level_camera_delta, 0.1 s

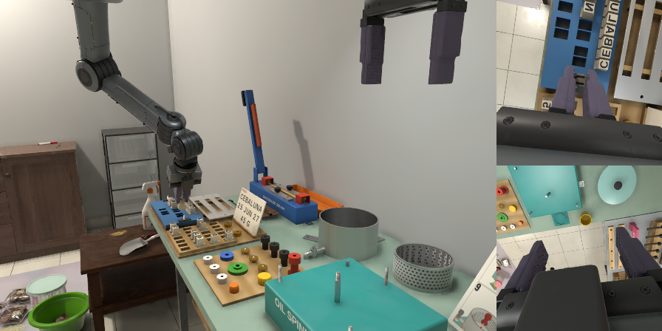R 190 -4 453, 0 100 0, 43 0 -90, 94. L -217 351 1068, -22 87 45, 90 0 43, 16. Base. Camera 455, 0 23 97, 100 2 0

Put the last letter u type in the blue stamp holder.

R500500500500500500500 L481500542500500500494 B500500500
